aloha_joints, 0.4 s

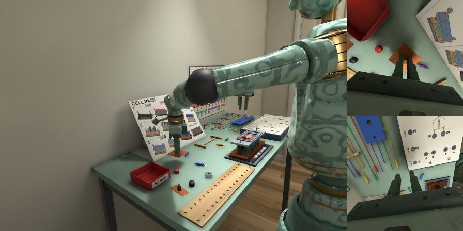R joints 120 61 -126 119 -112 84 -53, 418 -299 156, 1 0 -100, -99 12 -1, 24. L joints 84 39 -95 83 107 -89 101, 537 237 62, 1 -1 -100, 49 -87 1, 11. Torso joints 328. Base. Camera 99 856 388, 57 -79 -22, -82 -58 -5
[1.470, 0.684, -1.658, 1.447, 1.876, -1.557, 1.761, 0.10, 2.094, 1.056, -2.204, 2.069, -1.962, 1.460, -0.925, 0.22, 0.328, 0.000, 0.000, 0.000]

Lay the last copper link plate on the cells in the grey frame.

[1.551, 0.653, -1.714, 1.765, 1.899, -1.629, 2.107, 0.00, 2.094, 1.056, -2.204, 2.069, -1.963, 1.460, -0.925, 0.22, 0.328, 0.000, 0.000, 0.000]
